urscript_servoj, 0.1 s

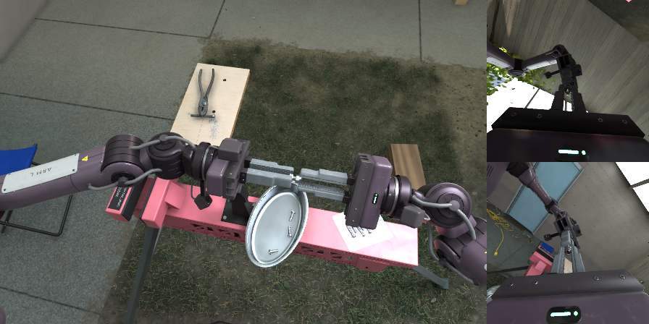R joints -38 128 0 108 68 48 -113, 450 -148 370, 1 100 0, 68 -1 74, 12. L joints 74 44 -79 113 -9 22 103, 450 -112 370, 0 -100 0, 91 0 -41, 12. Torso joints 717. Camera 191 -131 878, 47 16 -87, 22 -97 -6
servoj([-0.6618, 2.2368, 0.0082, 1.8865, 1.1890, 0.8359, -1.9781]) # right
rq_move(226) # right
servoj([1.2948, 0.7743, -1.3723, 1.9733, -0.1544, 0.3810, 1.7982]) # left
rq_move(226) # left
set_torso([0.717])

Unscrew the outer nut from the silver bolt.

servoj([-0.6663, 2.2466, 0.0072, 1.8867, 1.2000, 0.8288, -2.4848]) # right
rq_move(255) # right
servoj([1.2217, 0.7604, -1.2855, 1.9702, -0.2152, 0.3772, 2.2789]) # left
rq_move(255) # left
